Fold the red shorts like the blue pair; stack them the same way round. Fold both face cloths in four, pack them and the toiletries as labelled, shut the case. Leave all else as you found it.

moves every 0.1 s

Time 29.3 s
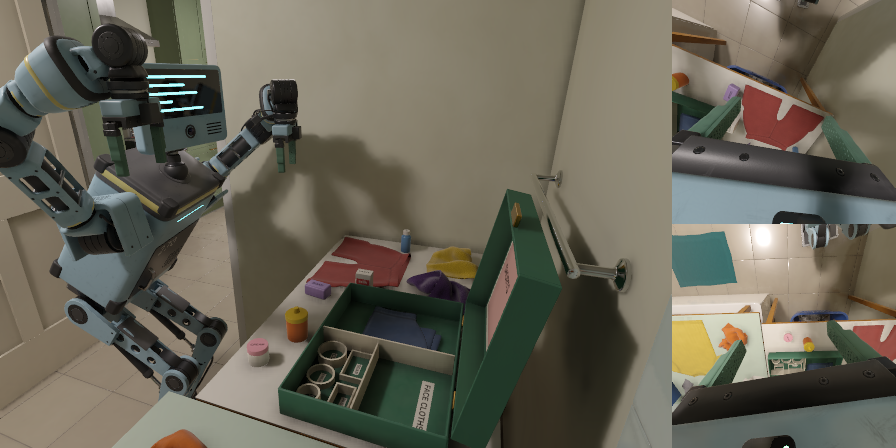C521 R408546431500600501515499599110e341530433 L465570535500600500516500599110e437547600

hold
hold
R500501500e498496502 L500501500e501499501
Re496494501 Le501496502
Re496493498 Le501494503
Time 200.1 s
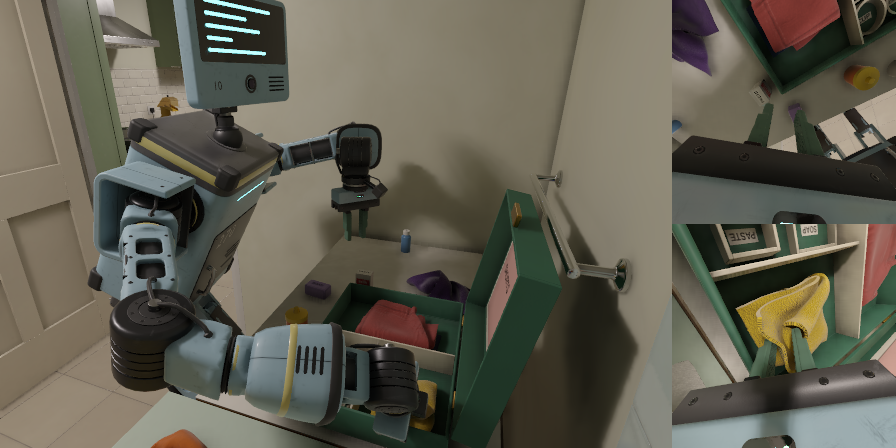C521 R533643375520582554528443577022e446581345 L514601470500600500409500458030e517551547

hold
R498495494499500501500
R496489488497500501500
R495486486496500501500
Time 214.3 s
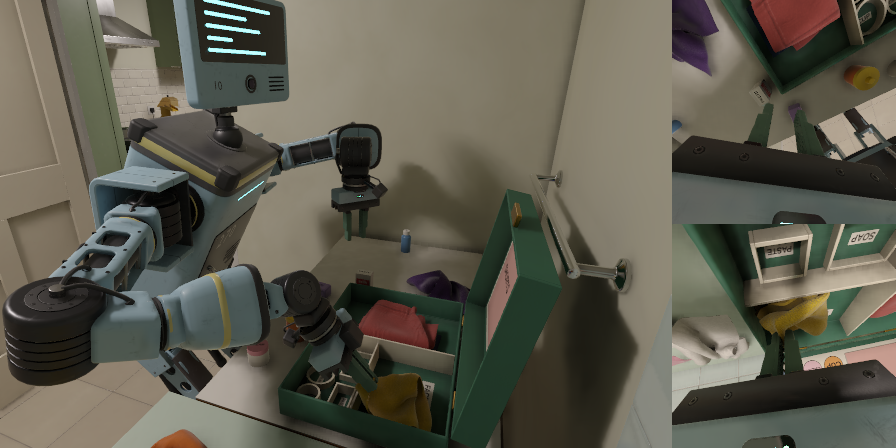C521 R520630376561579491520496598006e423572338 L514601470500600500409500458030e517551547

R500500500
hold
hold
hold
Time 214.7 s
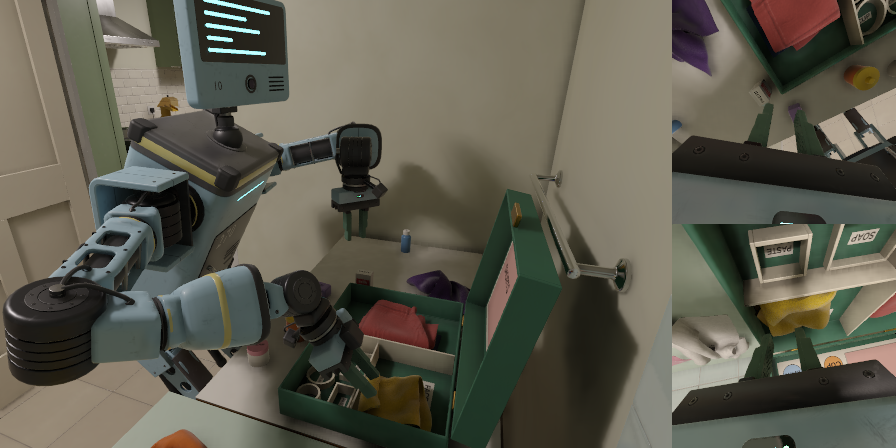C521 R520630376561579491520496598030e423572338 L514601470500600500409500458030e517551547

hold
hold
hold
R490491501
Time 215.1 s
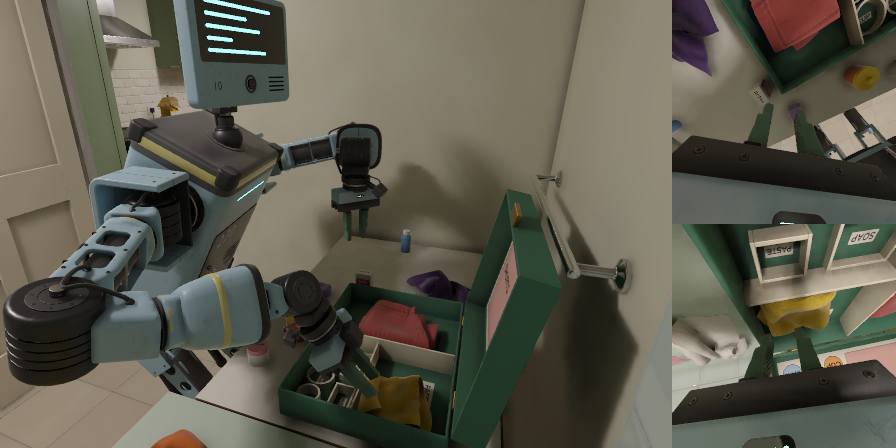C521 R520629376561579491520496598030e423572338 L515601470500600500409500458030e517551547

R481483503
R483482504
R490485503500500501500
R498488502502503506500
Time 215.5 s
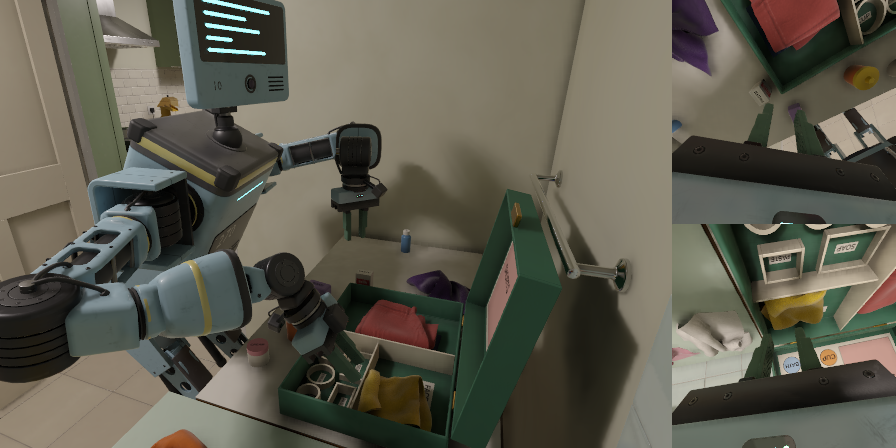C521 R513622377560580491521496598030e416571338 L514601470500600500409500458030e517551547

R504491502505506512500
R510493503506508515500e533491503
R513494505506508515500
R515495505505507514500
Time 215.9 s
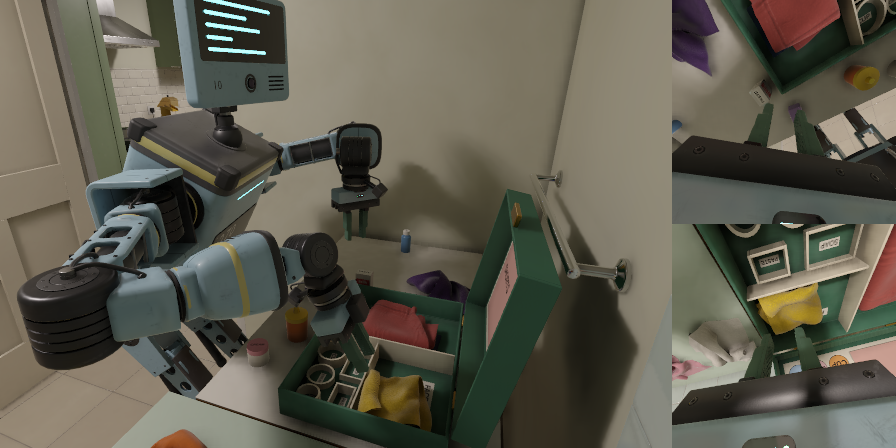C521 R518619379540591493533493594030e429567339 L515601470500600500409500458030e517551547

R515498504505507514500
R514499503505507514500
R513501503504507514500
R513502502503507513500
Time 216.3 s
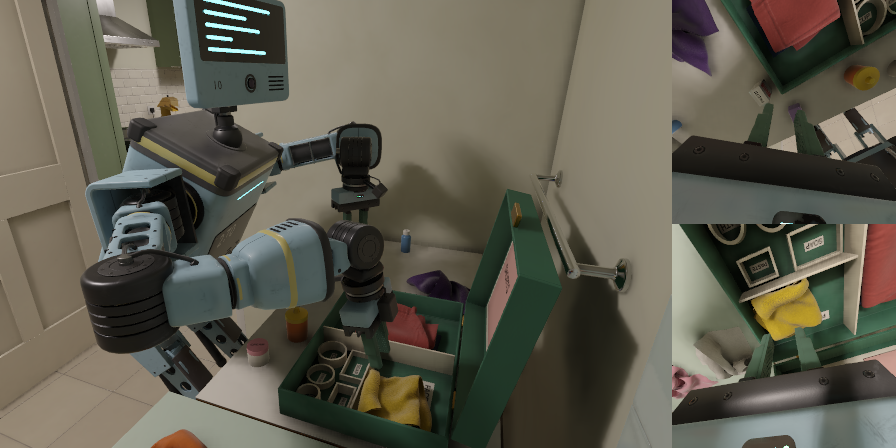C521 R524619380519598496544495590030e443565343 L514601470500600500409500458030e517551547

R513504502503507513500
R513505501504507513500
R513506501504506512500
R508504501502504507500
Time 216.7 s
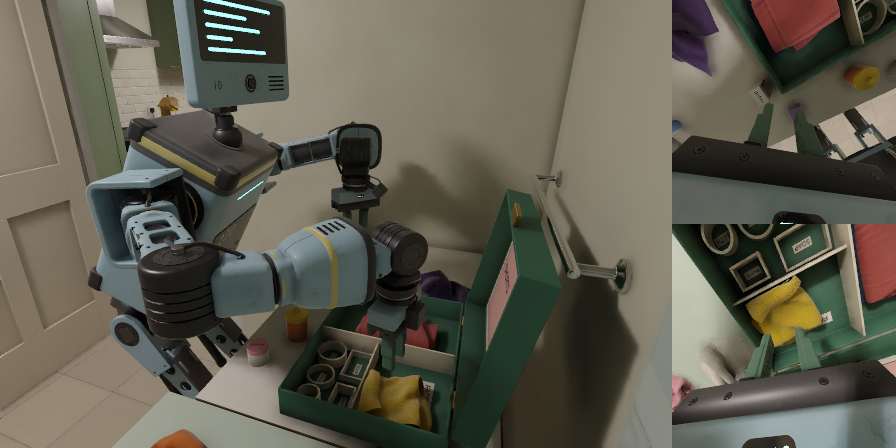C521 R529621381500600500553499585030e456565350 L515601470500600500409500458030e517551547

hold
hold
hold
R499501503500507500500
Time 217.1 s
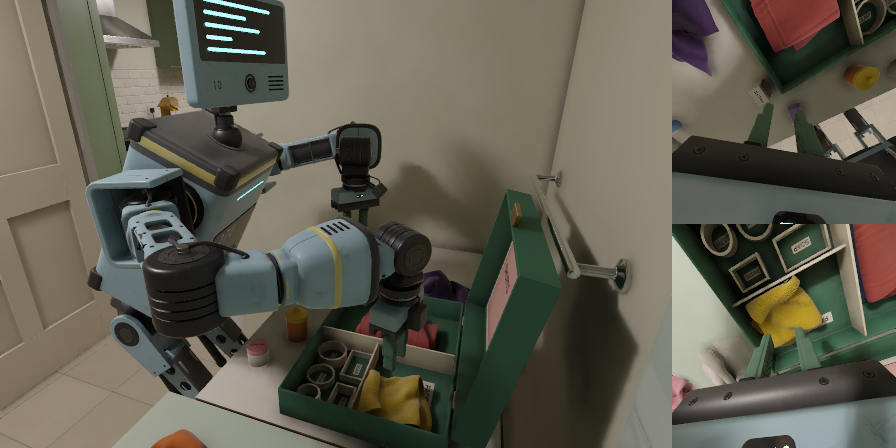C521 R529621381500600500555500584030e457566350 L514601470500600500409500458030e517551547

R498503506500515500500
R497504507500518500500e500498500
R497504506500519500497
R497504506500518501500
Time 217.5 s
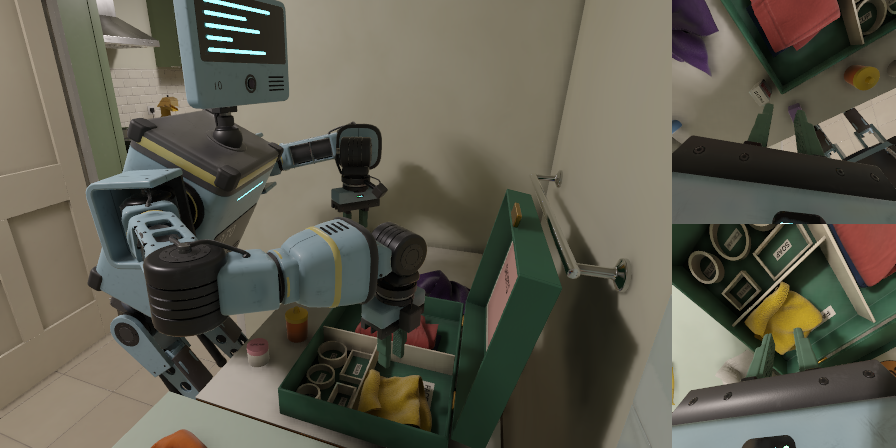C521 R528622384500600500575500566027e457565350 L514601470500600500409500458030e517551547

R497505506500518501500
R497505506500518500500
R498505505500518500500
R498505505500518500500
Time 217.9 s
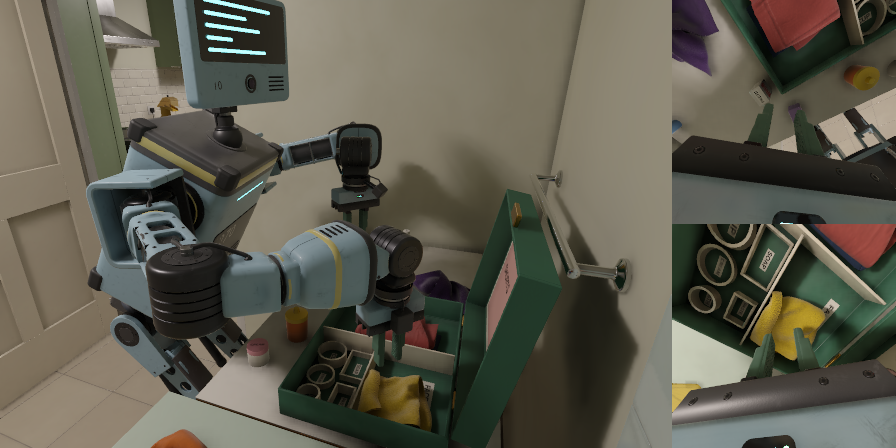C521 R527625386500600500591500543027e458566351 L514601470500600500409500458030e517551547

R498505505500518500500
R497505505500518500500
R497505505501518500500
R498506505501517500500
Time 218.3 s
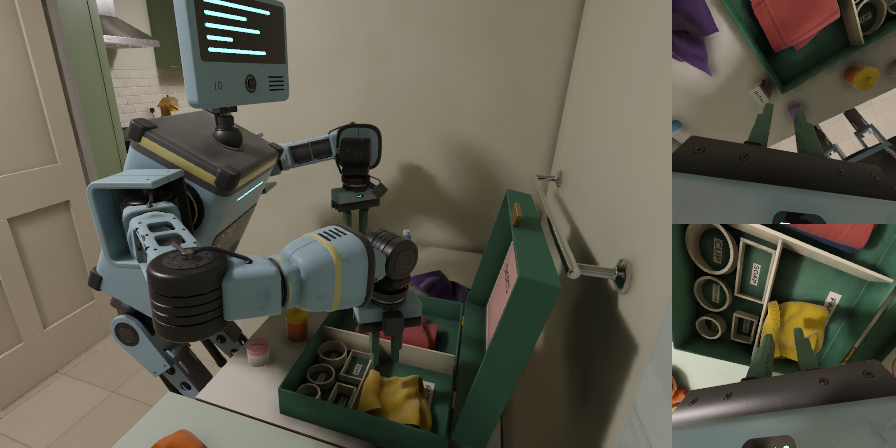C521 R526627389500600500599500516027e458567350 L514601470500600500409500458030e517551547

R498506505500517500500e500499500
R498506505500517500500e503498502
R498506504500517501500
R498507504500517501500
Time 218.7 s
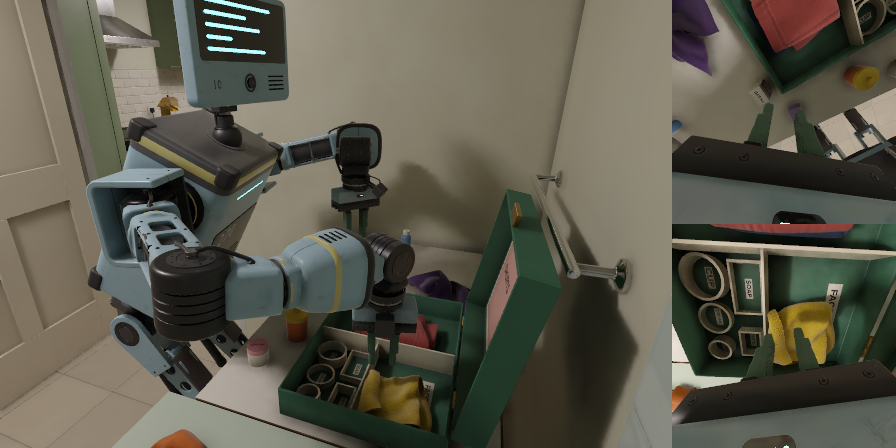C521 R525630391500600500600500490027e458567351 L514601470500600500409500458030e517551547

R498508503500517500500
R499508502500517500500
R499509502500516500500
R500510501500510500500
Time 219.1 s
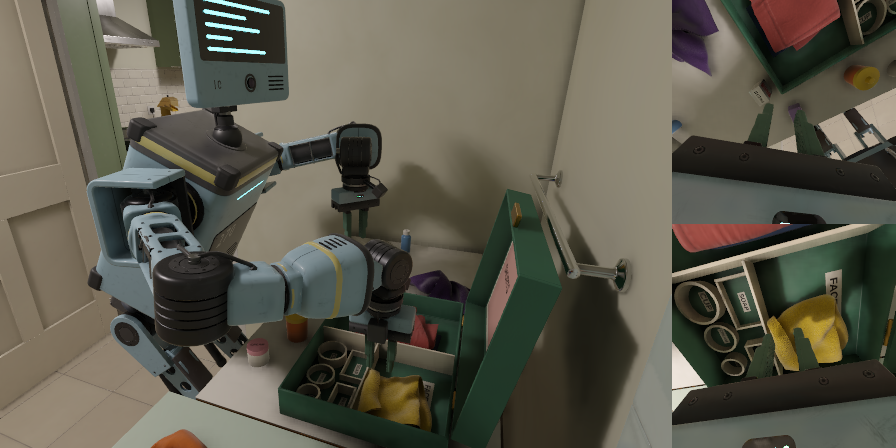C521 R524634392500600500594500466027e458569351 L514601470500600500409500458030e517551547

R500511500
R500513500
R500515500
R500516500
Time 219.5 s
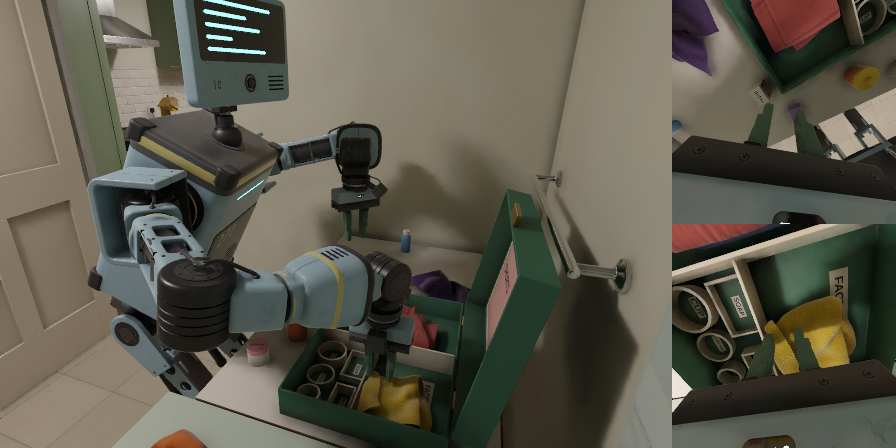C521 R524640392500600500594500465027e459572351 L514601470500600500409500458030e517551547

R500515500
R500510500
R500503500500500500497
R500500500500500500509
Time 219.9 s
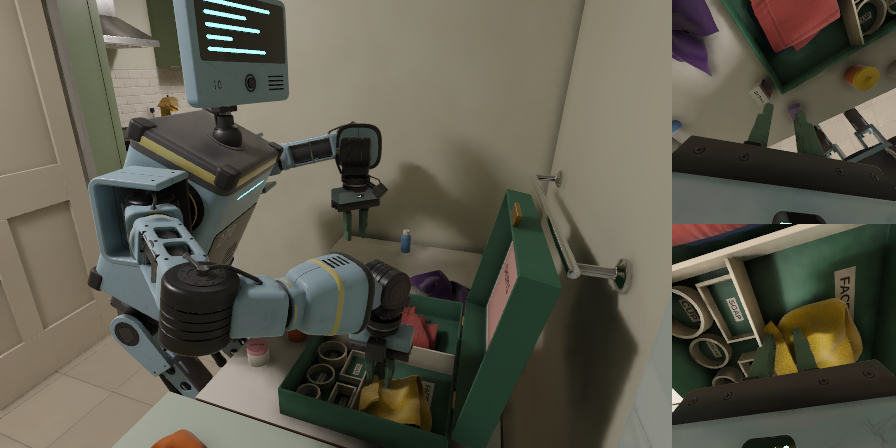C521 R524643392500600500594500466024e459573352 L514601470500600500409500458030e517551547

hold
hold
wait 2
R500501500500500500490
R500501500500500500490
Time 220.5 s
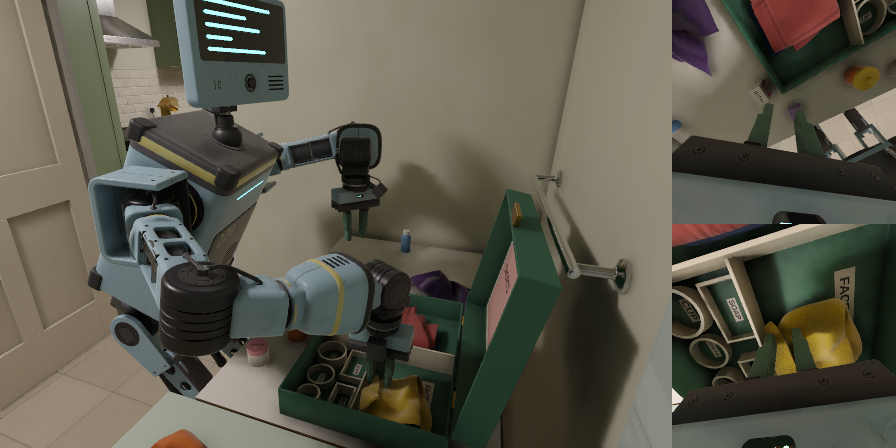C521 R524643392500600500594500466016e459573352 L514601470500600500409500458030e517551547

R500500500500500500490
hold
hold
hold
R500501499500500500494
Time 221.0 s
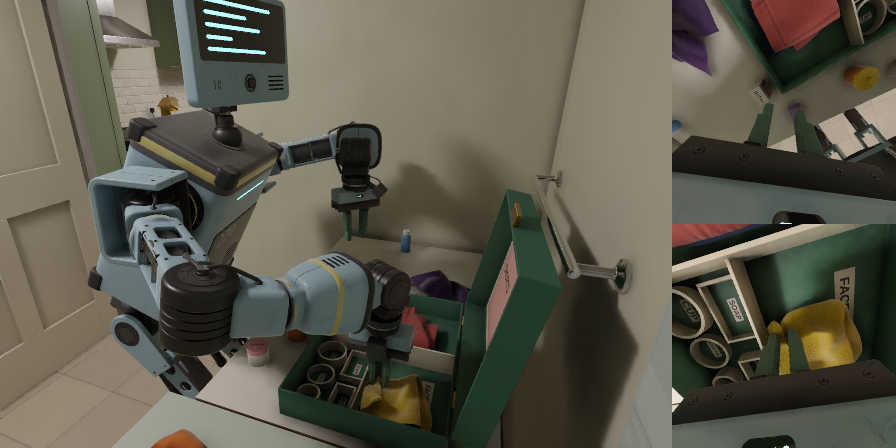C521 R524643392500600500594500466013e459573352 L514601470500600500409500458030e517551547

R500501499500500500494
R500501500500500500495
R500500500
hold
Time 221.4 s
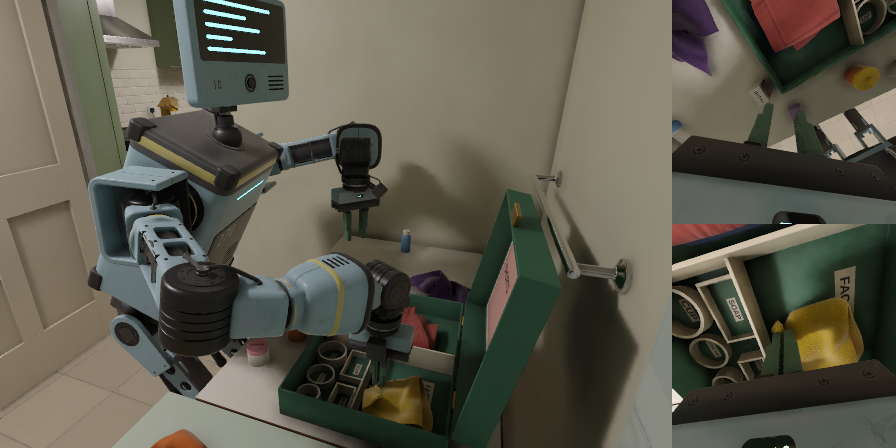C521 R524643392500600500594500466002e459573352 L514601470500600500409500458030e517551547

hold
hold
hold
R502494499
R503488499
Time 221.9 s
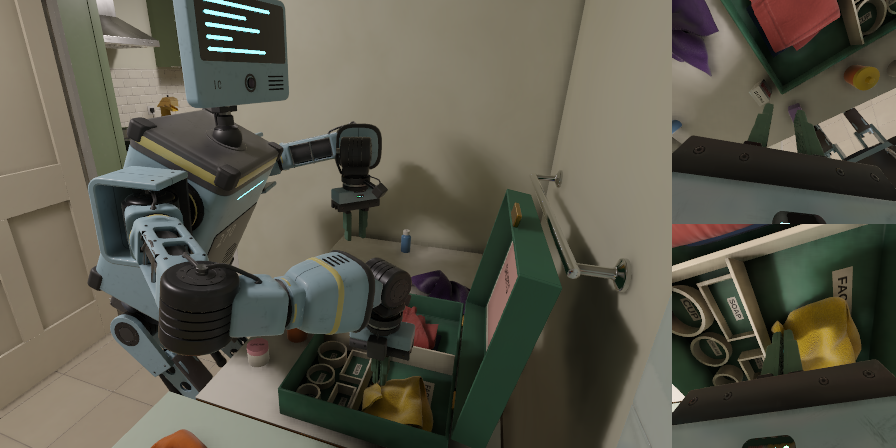C521 R525641391500600500594500466002e459573352 L514601470500600500409500458030e517551547

R504484499
R504482499
R503480499e502489501
R503479499
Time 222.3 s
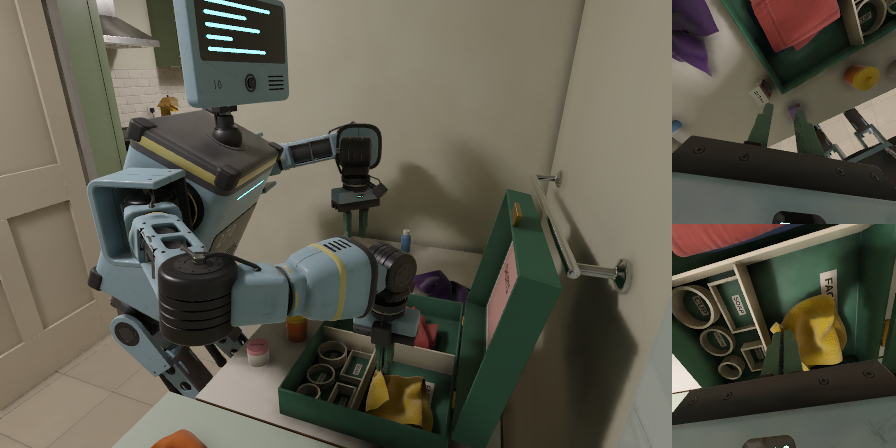C521 R526633391500600500594500466002e459570352 L515601470500600500409500458030e517551547

R504478499
R504477499
R504474498
R504471498
